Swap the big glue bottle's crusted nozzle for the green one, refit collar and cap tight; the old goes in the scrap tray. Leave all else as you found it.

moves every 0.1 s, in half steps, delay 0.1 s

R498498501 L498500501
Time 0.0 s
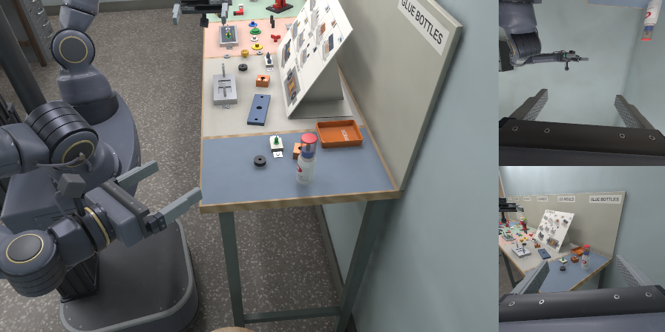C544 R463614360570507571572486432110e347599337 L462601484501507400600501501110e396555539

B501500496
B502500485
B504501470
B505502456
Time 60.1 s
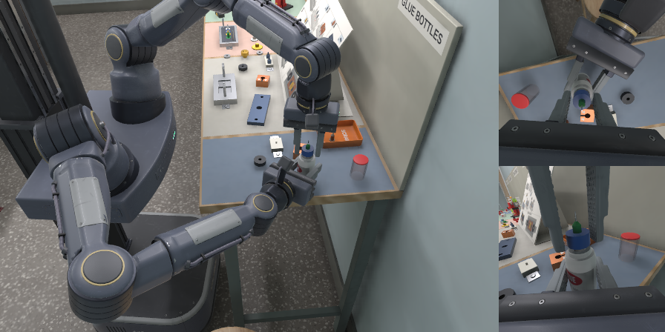C544 R528663418556517581582500443040e436632323 L525651413500600500401500513036e475578472

L498498501500392500500
L497498502500392500500
L498498504500392500500
L500498503500392500500
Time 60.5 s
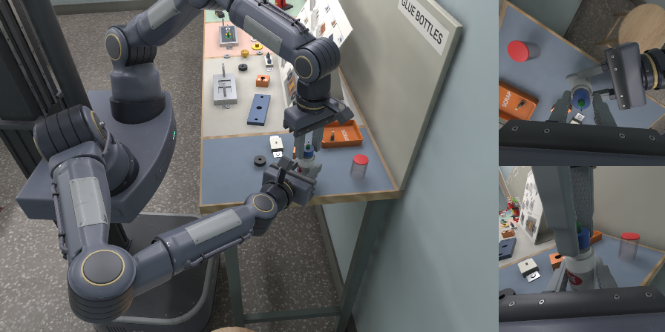C544 R528663418556517581582500443040e436632323 L525651413500600500421500439036e472576469

L500498503500392500500
L498498501500390500500
L497498502500392500500
L497498502500394500500
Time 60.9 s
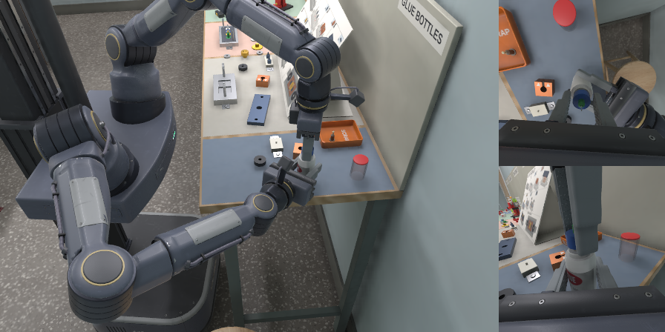C544 R528663418556517581582500443040e436632323 L525650413500600500486500401036e469575466

L497498502500390500500
L498498501500390500500
L498498501500392500500
L500498503500390500500
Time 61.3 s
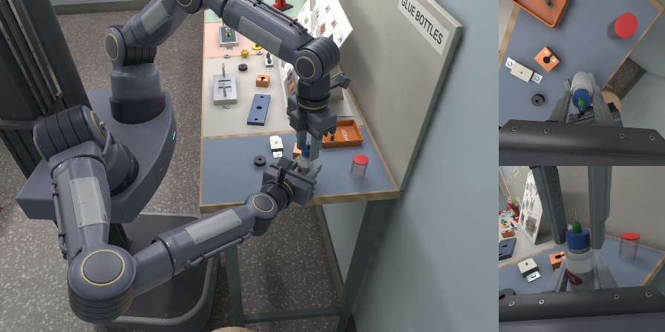C544 R528663418556517581582500443040e436632323 L525650413500600500560500420036e466574462

L497498502500398500500
L497498502500416500500
L497498502500438500500
L500500503500468500500
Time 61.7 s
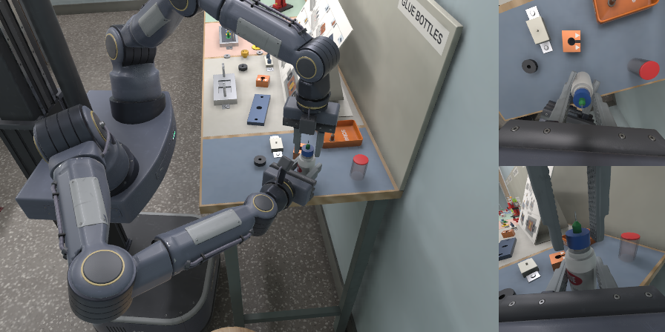C544 R528663418556517581582500443040e436632323 L525650413500600500597500476036e464573459

hold
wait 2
L497496502500500500486
hold
hold
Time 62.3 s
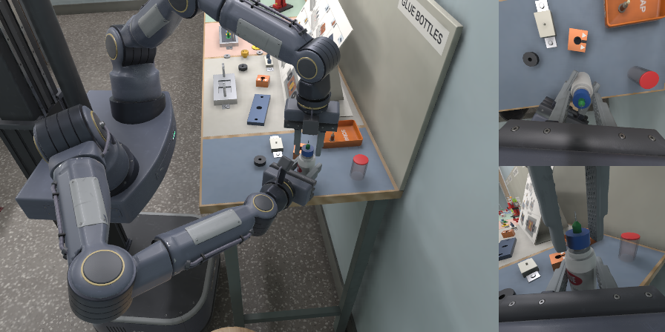C544 R528663418556518581582500443040e436632323 L525650413500600500599501484036e463574458

hold
hold
hold
L497498502500510500500
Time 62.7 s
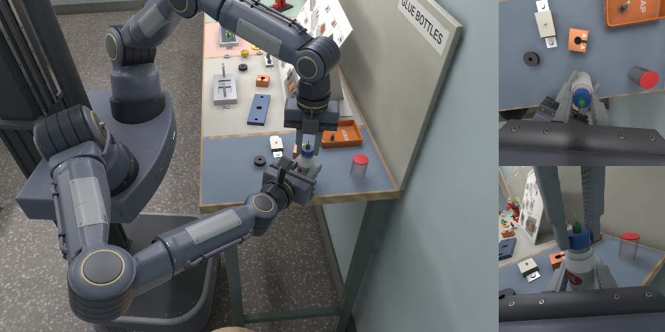C544 R528663418556517581582500443040e436632323 L525650413500600500599500484027e463574458

L497498502499534498493
L497498502499562498504
L498498501500586500500
L498498501500600500500
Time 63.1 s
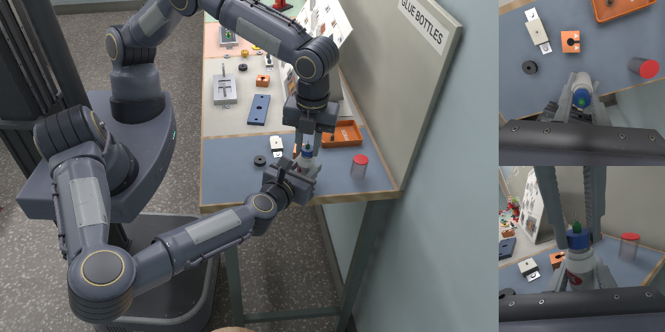C544 R528663418556517581582500443040e436633323 L525650413500600500592500461027e464573460

L498498501500608500500
L498498501499610498500
L498498501499610498500
L498498501498610501500
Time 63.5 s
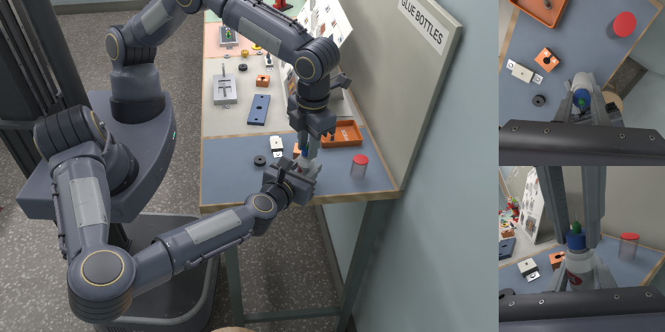C544 R528663418556517581582500443040e436633323 L525650413500600501550501414027e466574463

L498498501498610501500
L498498501498610501500e520510523
L498498501497610500500
L498498501497610500500
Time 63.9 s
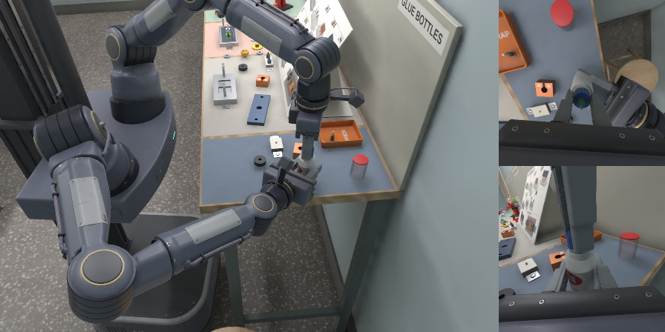C544 R528663418556518581582500443040e436632323 L525650413500600501465501406027e470575466

L498498501497610500500
L497498500500608500500
L498498501500610500500
L497500500498610501500
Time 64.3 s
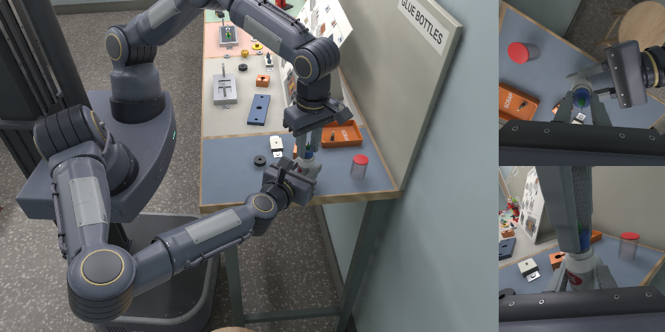C544 R528663418556518581582500443040e436632323 L525650413500600500409500458027e473576470

L498500501498608501500
L497500502498608501500
L496500501500608500500
L496500501500612500500
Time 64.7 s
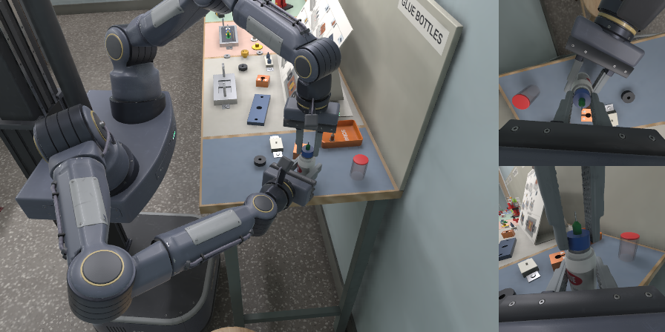C544 R528663418556517581582500443040e436632323 L525650413500600500406500534027e475578472

L497500500498608501500
L498500501498602501500
L498498501498586501500
L496498501499562498500
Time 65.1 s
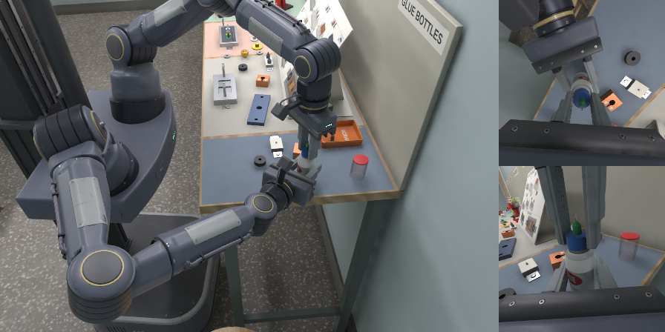C544 R528663418556517581582500443040e436632323 L525651413500600501457499591027e477580474

L496498501499532498500
hold
L498498501498500501500
hold
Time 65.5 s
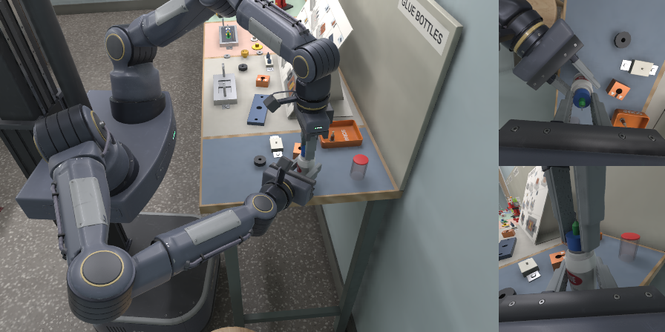C544 R528663418556517581582500443040e436633323 L525651413500600501485499599027e478581475

hold
L496498501500500500510
L496498501500500500509
hold
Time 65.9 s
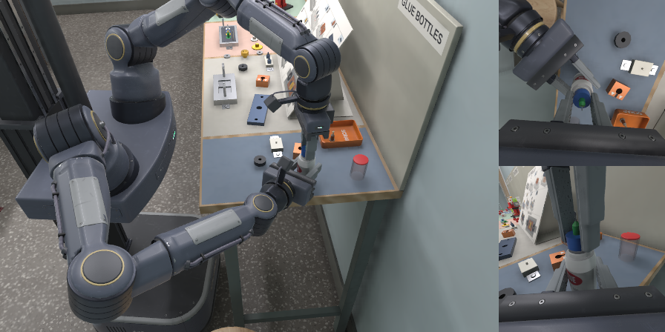C544 R528663418556517581582500443040e436632323 L525651413500600501485499599027e478581475

hold
L500498503497490500500
L500498503497466500500
L500498503500438500500
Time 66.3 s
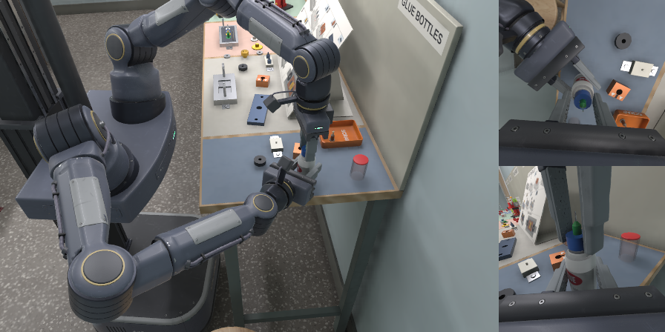C544 R528663418556518581582500443040e436632323 L525651413500600500484500599036e478581475

L498498501500412500500
L497500502500398500500
L497498502500392500500
L497498502500390500500
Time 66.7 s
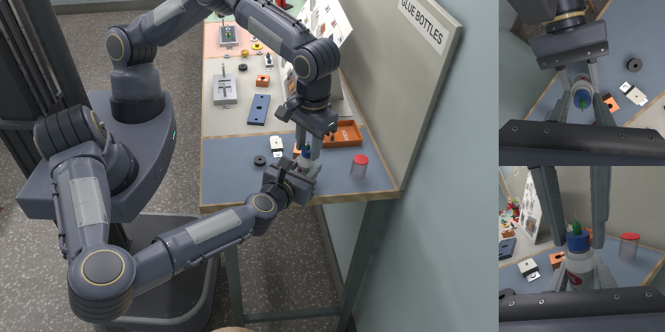C544 R528663418556517581582500443040e436632323 L525651413500600500432500573036e476579474

L500498503500390500500
L500498503500392500500e494500489
L500498503500390500500
L497498502500392500500
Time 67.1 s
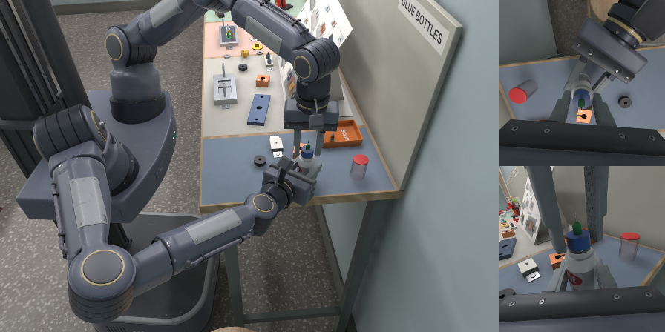C544 R528663418556517581582500443040e436632323 L525651413500600500400500503036e474577471

L496498501500392500500
L497498502500390500500
L500498503500392500500
L500498503500390500500
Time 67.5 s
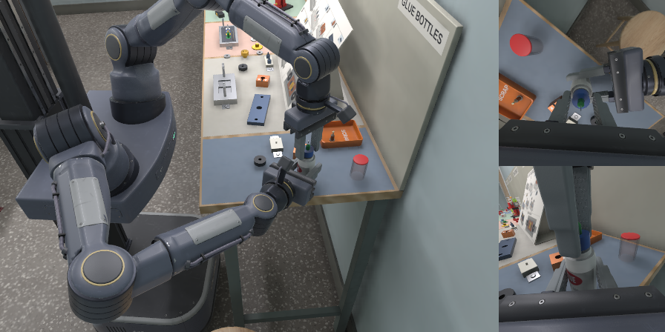C544 R528663418556517581582500443040e436632323 L525651413500600500426500432036e471576469

L498500501500390500500
L497498502500390500500
L497498502499390498500
L497498502499390498500
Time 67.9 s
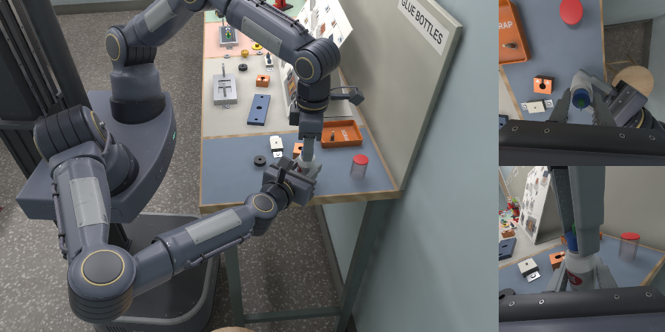C544 R528663418556517581582500443040e436632323 L525651413500600500496500400036e469575465

L498498501500392500500
L498498501500392500500
L498500501500392500500
L497500502500398500500
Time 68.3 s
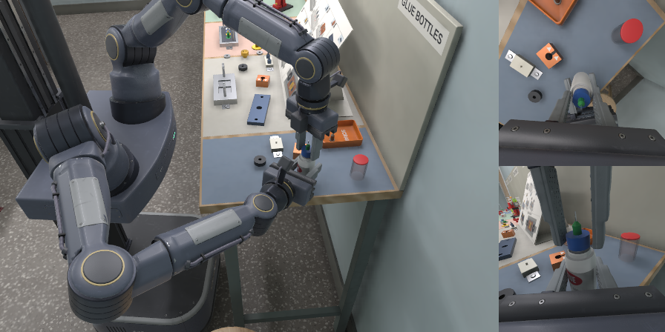C544 R528663418556517581582500443040e436632323 L525651413500600500568500427036e466574462

L498498504500412500500
L497498502500438500500
L498500501500468500500
hold
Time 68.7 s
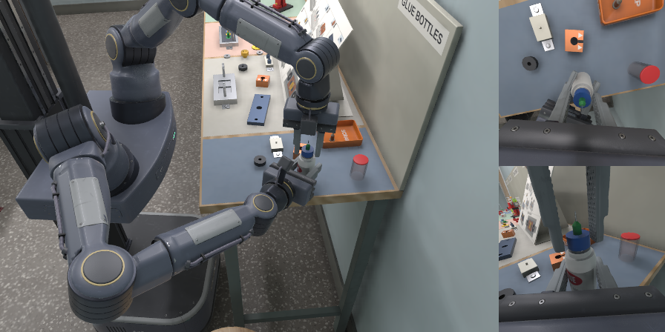C544 R528663418556517581582500443040e436632323 L525650413500600500597500476036e464574459

hold
L498498504
L498498504499500498487
hold
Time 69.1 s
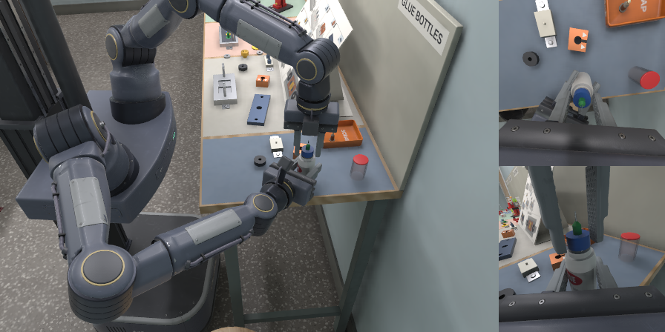C544 R528663418556518581582500443040e436632323 L525651413500600500599500484036e464574459

L497496502
hold
L498498501
L498500501500500500494
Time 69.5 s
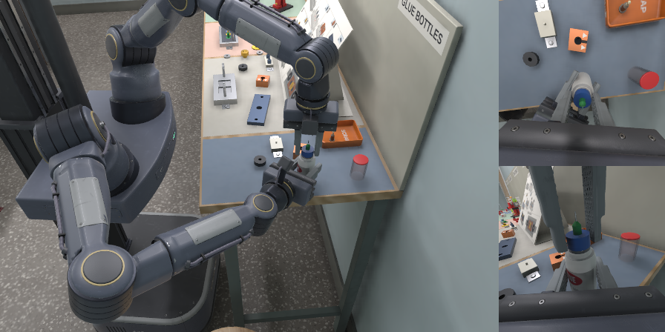C544 R528663418556517581582500443040e436632323 L525650413500600500599500485027e463573459

L498500501500510500500
L497500502500536500500
L497500502500564500500
L497500502500588500500
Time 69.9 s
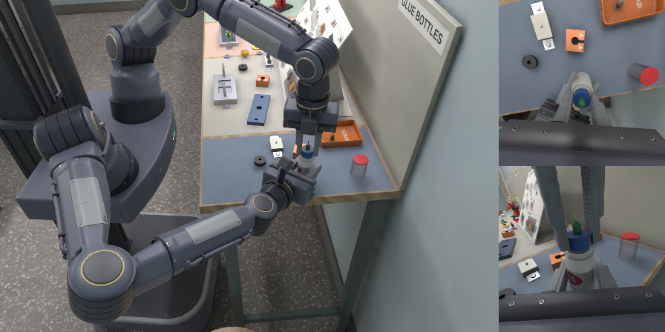C544 R528663418556517581582500443040e436633323 L525650413500600500598500479027e464573459

L498500501500604500500
L498500501500610500500
L498500501500612500500
L498500501500610500500
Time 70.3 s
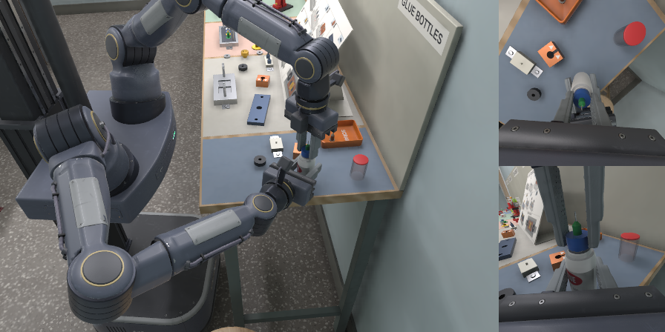C544 R528663418556517581582500443040e436633323 L525651413500600500556500417027e466574462

L498500501500612500500
L498500501498612501500
L498500501498612501500
L498500501497610500500
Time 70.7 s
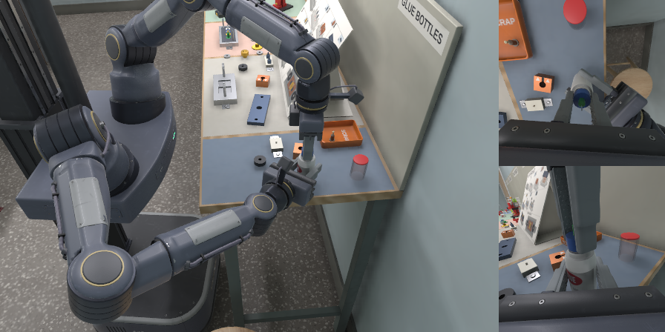C544 R528663418556517581582500443040e436633323 L525651413500600501480501402027e469575466

L498500501499612498500
L498500501500612500500
L498500501500612500500
L498500501498610501500
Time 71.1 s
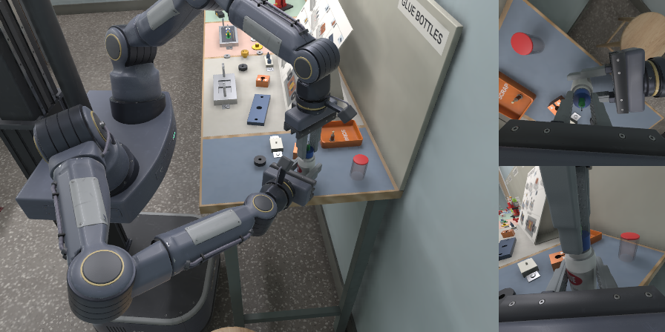C544 R528663418556517581582500443040e436633323 L525651413500600501415500447027e472576469

L497500502498610501500
L497500502498612501500
L497500500497604500500
L497500500498588501500
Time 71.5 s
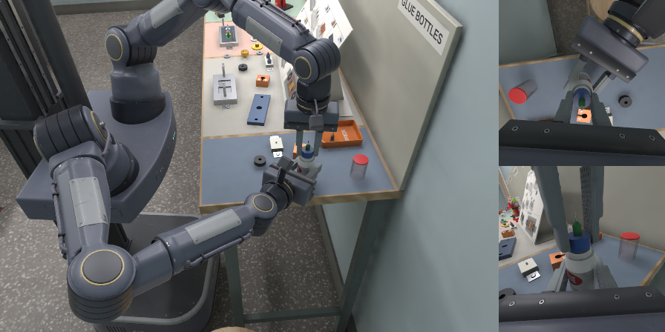C544 R528663418556518581582500443040e436632323 L525651413500600501403500524027e474578472

L497500500500572500500
L498500501500558500500
L497500502497550500500
L497498502497548500500
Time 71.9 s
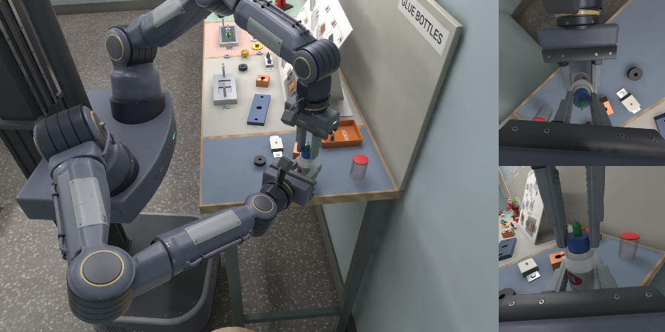C544 R528663418556517581582500443040e436633323 L525651413500600501430499571027e476579473

L497498502498546501500
L497498500500548500500
L498498501500552500500
L497498502500550500500e510512507
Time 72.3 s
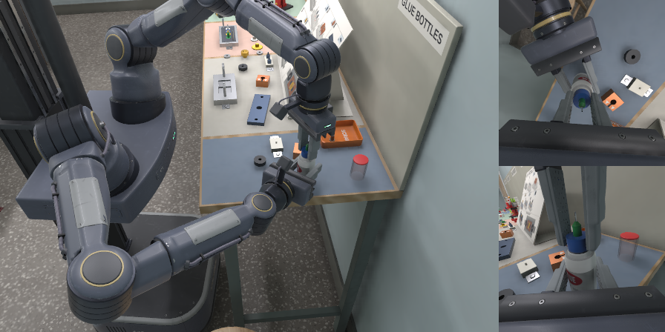C544 R528663418557518580582500442040e436633323 L525651413500600500457500590028e477580474

L500498503500542500500
L500500503499524498500
hold
hold
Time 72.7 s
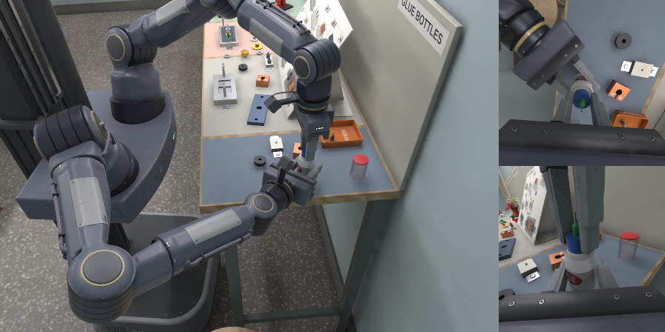C544 R528663418556518581582500443041e436632323 L525651413500600500484500599027e478582475

hold
L498498501500512500500
L498498501500526500500
L498498501500532500500
